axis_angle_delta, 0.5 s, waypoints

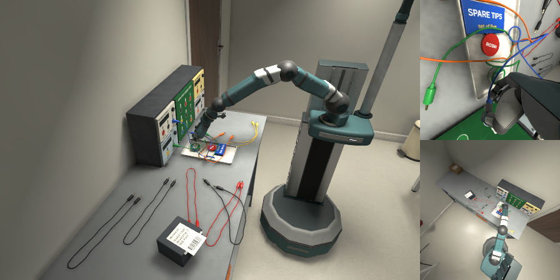R 286 -707 57, -36 -73 -58, 83 3 -56, 2, tips 17 34 106, 19 57 108, 6 45 63. Base. Camera 1389 -272 857, -78 -24 -58, -30 96 0

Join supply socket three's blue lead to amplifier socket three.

position: 0.0 -2.2 -0.9; rotation: -0.32 0.88 0.36 0.9; gripper: 0.1; thumb: 0.2 0.5 -0.2; index: 0.0 -0.5 -0.3; middle: 0.0 -0.1 0.0
base: 0.0 0.0 0.0
